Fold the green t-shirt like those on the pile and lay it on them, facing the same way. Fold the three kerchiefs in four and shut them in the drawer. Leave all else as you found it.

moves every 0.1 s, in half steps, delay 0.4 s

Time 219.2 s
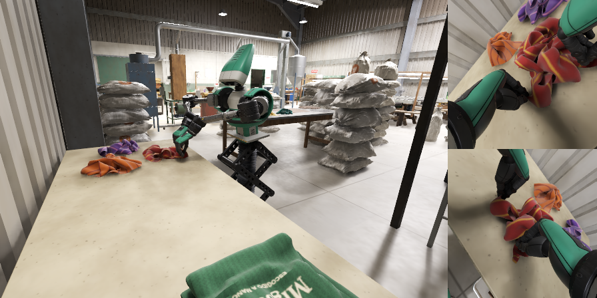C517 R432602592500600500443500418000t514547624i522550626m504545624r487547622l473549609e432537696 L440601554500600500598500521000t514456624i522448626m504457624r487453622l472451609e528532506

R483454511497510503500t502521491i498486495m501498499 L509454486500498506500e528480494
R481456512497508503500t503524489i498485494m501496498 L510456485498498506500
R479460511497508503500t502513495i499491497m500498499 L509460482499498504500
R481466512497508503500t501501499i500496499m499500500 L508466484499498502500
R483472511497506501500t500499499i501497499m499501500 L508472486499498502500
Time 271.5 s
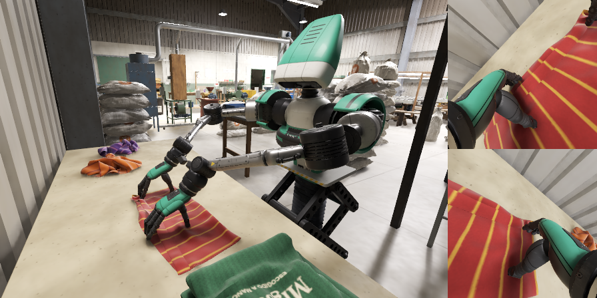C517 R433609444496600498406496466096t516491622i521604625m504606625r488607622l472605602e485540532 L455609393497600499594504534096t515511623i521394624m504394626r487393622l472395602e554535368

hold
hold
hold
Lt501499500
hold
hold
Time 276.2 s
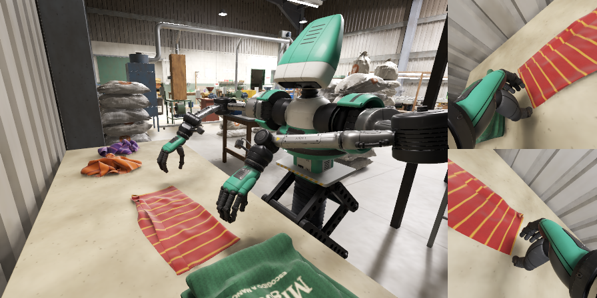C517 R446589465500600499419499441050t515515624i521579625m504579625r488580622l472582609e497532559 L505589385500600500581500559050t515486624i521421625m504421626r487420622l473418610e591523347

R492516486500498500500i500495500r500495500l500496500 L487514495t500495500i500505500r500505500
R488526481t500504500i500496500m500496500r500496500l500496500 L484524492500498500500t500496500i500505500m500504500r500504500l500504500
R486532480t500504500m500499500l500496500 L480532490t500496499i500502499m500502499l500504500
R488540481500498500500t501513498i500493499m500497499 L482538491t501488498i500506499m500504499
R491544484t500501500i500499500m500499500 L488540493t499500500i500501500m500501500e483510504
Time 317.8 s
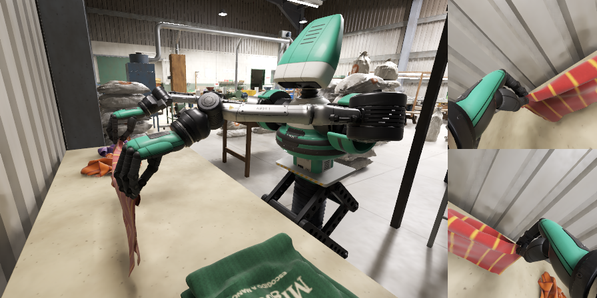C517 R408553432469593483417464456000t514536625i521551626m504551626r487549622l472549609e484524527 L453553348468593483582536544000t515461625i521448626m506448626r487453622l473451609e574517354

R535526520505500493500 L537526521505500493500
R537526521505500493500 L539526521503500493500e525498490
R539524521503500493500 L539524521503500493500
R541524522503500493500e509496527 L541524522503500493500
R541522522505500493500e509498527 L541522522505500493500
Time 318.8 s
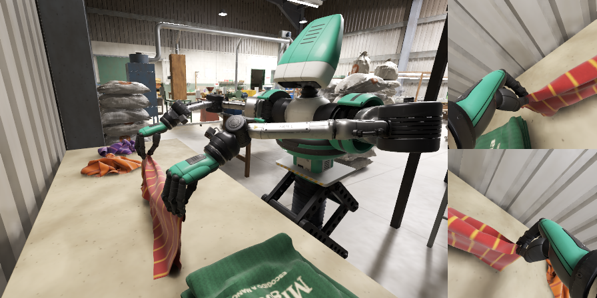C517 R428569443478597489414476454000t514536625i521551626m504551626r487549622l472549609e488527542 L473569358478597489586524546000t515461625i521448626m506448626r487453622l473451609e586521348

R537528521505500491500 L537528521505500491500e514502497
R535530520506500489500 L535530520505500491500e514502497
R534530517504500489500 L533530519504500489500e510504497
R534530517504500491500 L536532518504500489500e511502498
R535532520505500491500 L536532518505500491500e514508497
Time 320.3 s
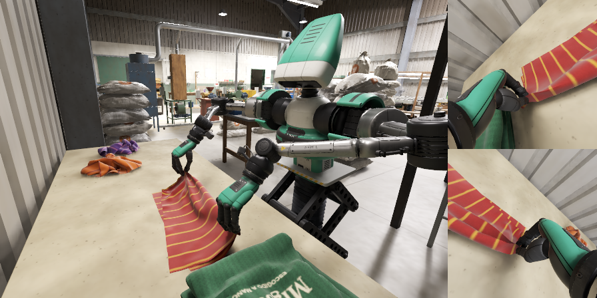C517 R458592459502600502412503453000t514536625i521551626m504551626r487549622l472549609e494532555 L503592374502600501588498547000t515461625i521448626m506447626r487453622l473451609e598526345

R502536501 L502536501501500496500e489504500
R496532499 L496532499
R496526499 L496524499
R498512499 L498514499
hold
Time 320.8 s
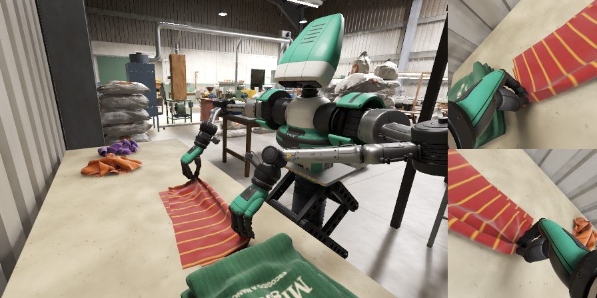C517 R467601464512599506412514454000t514536625i521551626m504551626r487549622l472549609e496534556 L512601379512599507588486546000t515461625i521448626m506447626r487453622l473451609e599528345

hold
R500502500
hold
hold
hold
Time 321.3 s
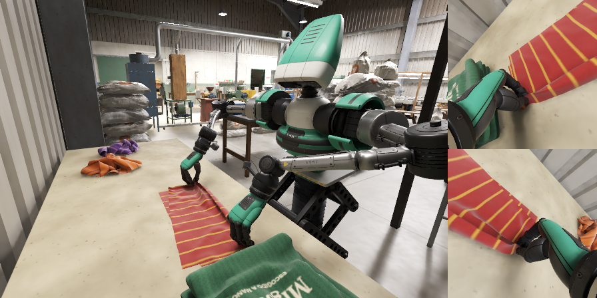C517 R467606464512599506412514454000t514536625i521551626m504551626r487549622l472549609e495536556 L512606379512599506588486546000t515461625i521448626m506447626r487453622l473451609e598529345

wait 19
R500504500499500502500 L500502500499500502500
R500508500499500504500 L500504500498500506500
R500512500498500506500 L500508500497500507500
R499514502495500509500e503500503 L500510500495500509500
R499518502495500509500 L501510498495500509500
R500514500495500509500 L501508498495500509500
R502508501495500507500 L500508500497500507500
R502508501498500506500 L500508500498500506500
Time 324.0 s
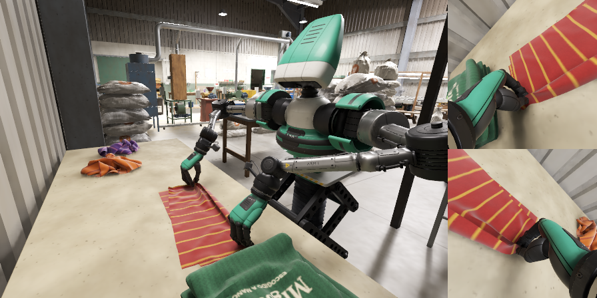C517 R466607464508600505412510454000t514536625i521551626m504551626r487549622l472549609e496536556 L512607379508600504588491546000t515461625i521448626m506447626r487453622l473451609e599531345

R500510500499500504500 L500508500
hold
hold
R502510501t506540479r501499500l500500501 L502508501
R504510501t504526489i499490496m500499498r500508502l497508503 L504508501t503473487i499513494m498505496r499493501l498493502
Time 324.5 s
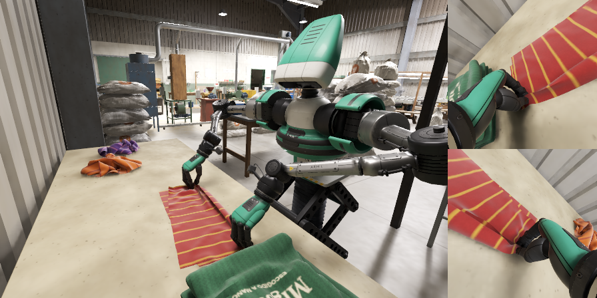C517 R466609464501600501412502453000t514536625i521551626m504551626r487549622l472549609e496537557 L511608379501600501588499547000t515461625i521448626m506448626r487453622l473451609e600532345

R505510504t501494499i500517502m499516500r499522502l498523503 L506508502t501501498i500491501m498488500r499480502l497481502
R507508505t501473500i500532500m500533500r499531500l501533500 L507508503t500521500i500479500m498475501r498470501l499474501
R507508505t501466500i499531499m500531500r500529498l502526499 L507508503t500525500i500479499m499479499r501480500l501481499
R505508504t500473500i499528498m500522499r502517498l501516498 L507508503i500478498m500481499r502492498
R503506503t500490499i499523496m500515498r501508499l501509498 L506508502t500508500i500482498m500487499r502497498l502494499
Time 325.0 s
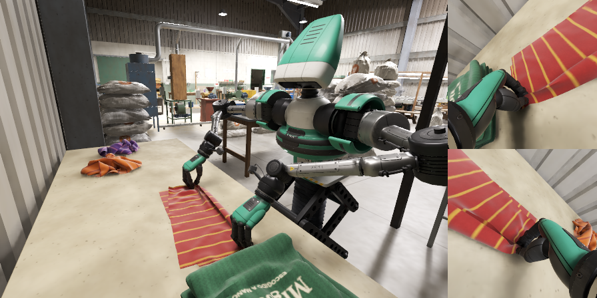C517 R467609464501600500412501453001t514537624i521552626m504553626r487553623l470554611e497537558 L512608379501600501589499546000t515461625i521447626m505446626r487449622l472447610e601532344

R503506503t500499500i500517496 L504506500i500486498m500491500
R505504504i501506499m500508500 L506504502
R506502502i501494502 L507504503t500499500i500499500l500499500
R506502502i500491503m500502501 L507504503i500506502m500499501
R506502502i500493502m500500502 L506504502i500508502m500501501
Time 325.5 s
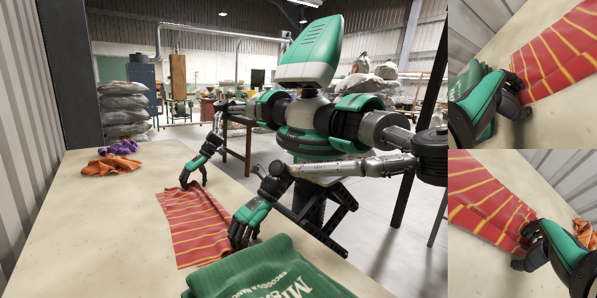C517 R469609465501600500412501453072t515506624i520595623m504590623r487586622l472589609e498537559 L514609380501600501588499547050t515484625i521418624m504420624r488424622l473421609e602533344

R505504504i500496501m501498502 L506504502m500503502
R507504505m501496502 L507506503i500505501m499504502
R509504504i500498500m500495501 L509506504m499504501
R507506503m500494501 L509506505i500501500m500505501
R507506505m500494501 Lm500505500
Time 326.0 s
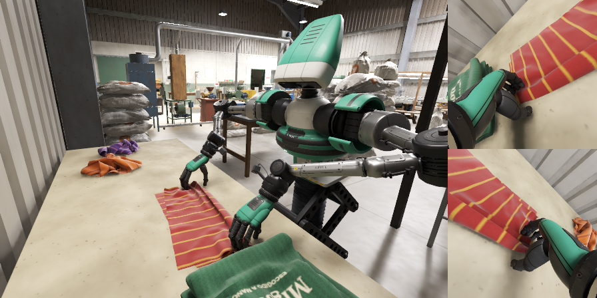C517 R470609466500600500412501453070t515506624i521588625m504594625r487587622l472589609e498537560 L515608381501600500588499547049t515483625i521421625m504418625r488423621l473420609e603533344

R507506505m500493500 Lm500505500
R507506505 Lm500504500
R509506505i500501500m500494500
R509504505
R507504505 L504506500
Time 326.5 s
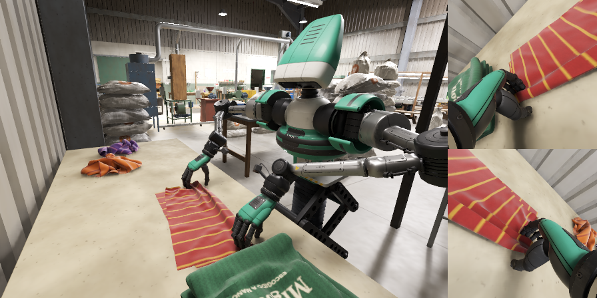C517 R471609466500600500412500453067t515506624i521586625m504589626r487587622l472589609e499537561 L516608381500600500589499547045t515483625i521424625m504423625r488423621l473420609e603533344

R505506504 Lm501501500
R505506504
Rm500499501 L502506501i501499500
Lm500500501
hold
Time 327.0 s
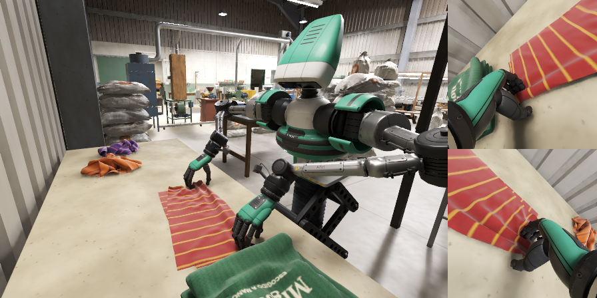C517 R473609467500600500412500453065t515506624i521587625m504585625r487587622l472589609e500537562 L516608381501600500589499546044t515483625i521424625m504424625r488423621l473420609e604533344

R502506501m500499501
hold
Rm499500500 Lm500499501
R502504501 L502504501i499500500
R502492501 L502492501e500490500
R499476502m500500501 L500478500
R497462501501494498500 L498464499500504500500
R498458499500488500500m501501500 L496458499500512500500m500500499
R493456497500480500500 L486458497500520500500
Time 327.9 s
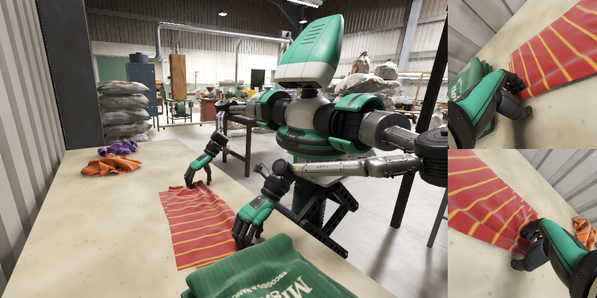C517 R474609467501600501412501453066t515507624i521587625m503586625r487587622l472589609e500537562 L516608381501600500588499547045t515483625i521423625m504424626r488423621l473420609e604532344

R484458498500472500500 L473460492500528500500
R473462498500468500500 L456466487500532500500
R465468497500468500500 L442470482499532502500
R459474495497472501500 L436476482499528502500e467482502
R462482494497476501500 L434482481499524502500e460480504
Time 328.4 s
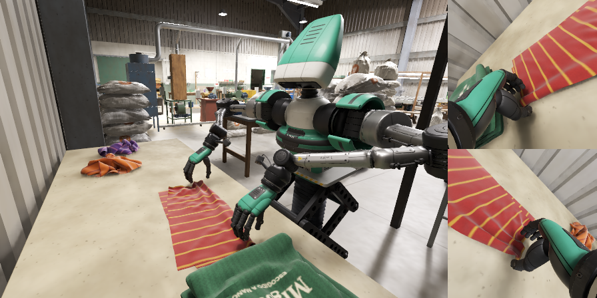C517 R472599467501600501418501443066t515507624i521587625m504587626r487587622l472589609e503534565 L514598381501600500593499537045t515483625i521423625m504423625r488423621l473420609e607529344

R465490495500480500500 L442490482499520502500
R472496496500484500500 L456496487501516503500
R484498498 L475500493
R496498500499498502500 L493500497500502500500
hold
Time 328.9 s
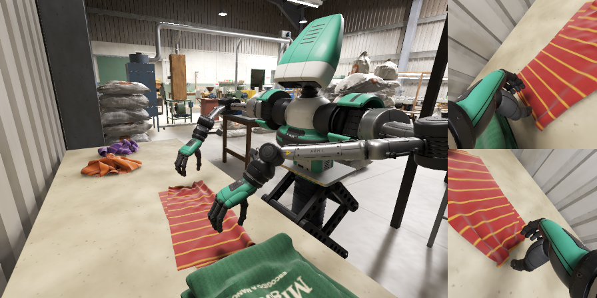C517 R463592466500600500434500425066t515507624i521587625m504587626r487587622l472589609e503532566 L500592377500600500599500512045t515483625i521423625m504423625r488423621l473420609e600525345

hold
hold
hold
R500502500
L503502499
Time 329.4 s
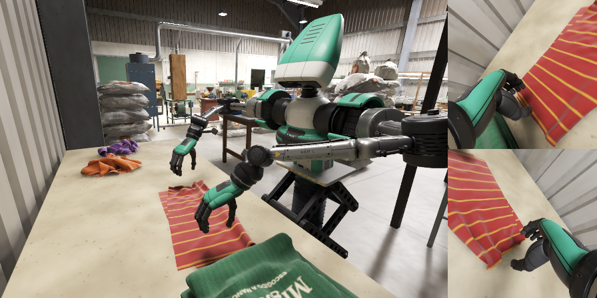C517 R459591466500600500440500420066t515507624i521587625m504587626r487587622l472589609e502532565 L493591375500600500600500505045t515483625i521423625m504423625r488423621l473420609e595525346

hold
hold
hold
R496500500500494500500t500506500i500494500m500494500r500495500l500496500 L493500497500506500500t500495500i500505500m500505500r500505500l500504500
R489500500500488500500t500511500i500489500m500489500r500489500l500490500 L486500492500512500500
R484500498500482500500t500512500i500488500m500488500r500488500l500489500 L478500490500518500500t500495500m500505500r500505500
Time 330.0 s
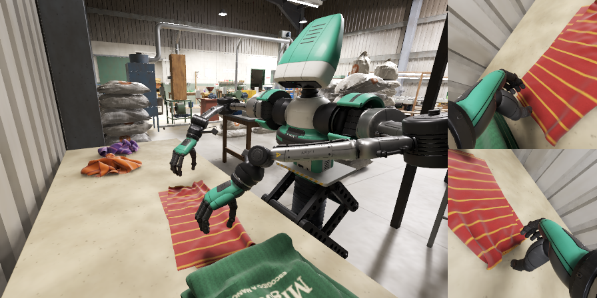C517 R459592466500600500440500420066t515507624i521587625m504587626r487587622l472589609e502532565 L494592375500600500600500505045t515483625i521423625m504423625r488423621l473420609e596525346

R481500499500476500500t500511500i500489500m500489500r500489499l500490500 L473502487500522500500t500496499m500501500l500504500
R479502499500472500500t500504500i500495500m500494500l500496500 L469504486500528500500t501487497i500506499m500503499
R479504499500470500500t500502500i500496500m500496500l500496500 L468506483500530500500t500498500i500501500m500501500
R479504499500470500500t500499500i500499500m500499500 L470508484500530500500t500493499i500504500m500503500
R479504499500470500500t500506499i500496499m500497499 L471508487499530502500t499506502i500498501m500500501
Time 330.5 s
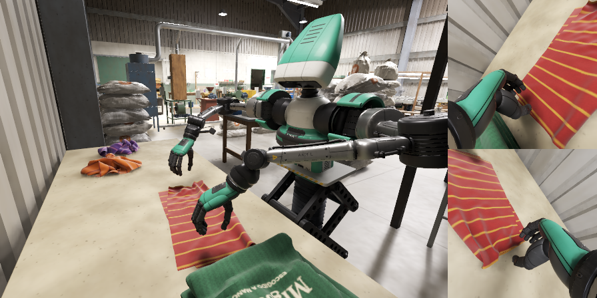C517 R456592466500600500451500413041t515519624i521574625m504574626r487574622l472577610e501532564 L489592373500600500600500492034t515478624i521428625m504428625r488429621l473425609e592525346

R482504497500470500500t500502500i500499500m500500499e486498482 L471510487499530502500t500505501
R484506496500470500500t500504500i500498500m500499500e481498476 L472512489500532500500m500499500
R484506496500468500500t499500500i500501500m500501500 L474514490500532500500t500502500e463520514
R487508495500468500500i500501500 L476516491500530500500
R489514496500470500500t500499500 L478518491499530502500
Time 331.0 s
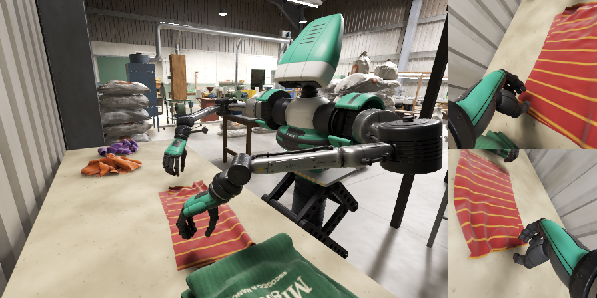C517 R451593465500600500474500403032t515523624i521569625m504570625r487571621l472573610e499533561 L482594369500600500595500467027t515473624i521431625m504430625r488429621l473427609e586528348

R491524496500470500500 L479526492500530500500
R491528495500472500500 L481528493500528500500
R493532495500476500500 L484530496500526500500
R494528498500480500500 L488528498499520502500
R498520499500486500500 L492520499499514502500
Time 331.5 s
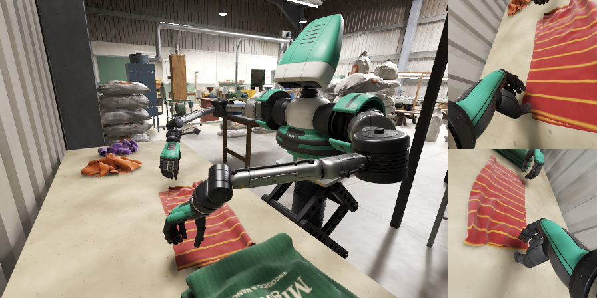C517 R447597464500600500506500400032t515523624i521570625m504570625r487571621l472573610e493535553 L474600367500600500579500439032t515477624i521430626m504430625r488429621l473427609e573537353

R500510500500492500500 L496510500500508500500
hold
hold
hold
hold
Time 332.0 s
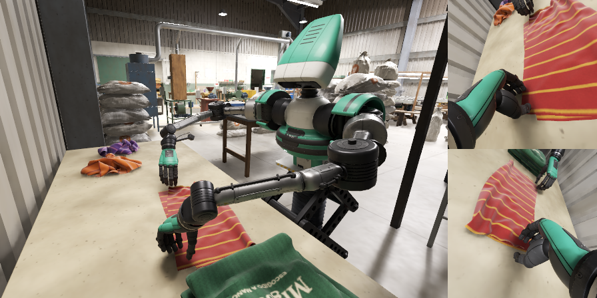C517 R446603463500600500522499403032t515523624i521570625m504570625r487571621l472573610e491538548 L471606366500600500568500427032t515477624i521430626m504430625r488429621l473427609e566542358

hold
L501498498
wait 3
R501504498 L500500500
R501508498 L500504500
R500512496502500501500 L500508500
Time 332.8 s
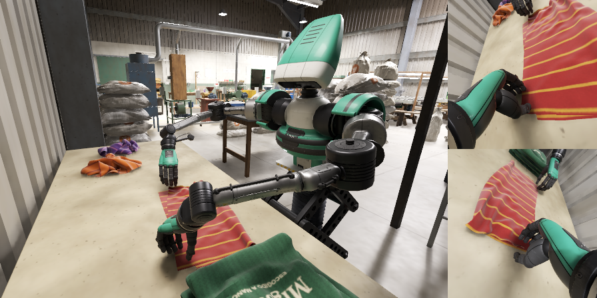C517 R446603463500600500523499403032t515523624i521570625m504570625r487571621l472573610e491538548 L471606366500600500568500427032t515477624i521430626m504430625r488429621l473427609e566542359

R500514496 L498510499
R500514496 L499512497
R500514496 L501512498
R500510496 L500508500
R501508498 L500510500
R501506498
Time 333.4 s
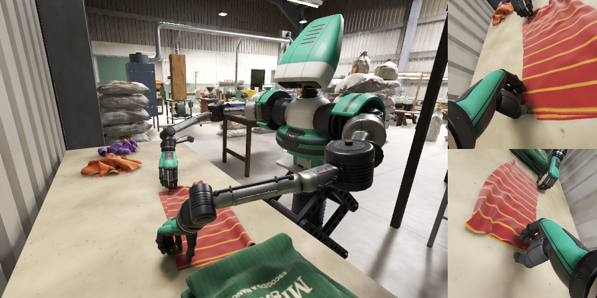C517 R446606462500600500522500403032t515523624i521570625m504570625r487571621l472573610e490539546 L471608365500600500568500427032t515477624i521430626m504430625r488429621l473427609e565543359

hold
Li501500500
hold
hold
Li500499500
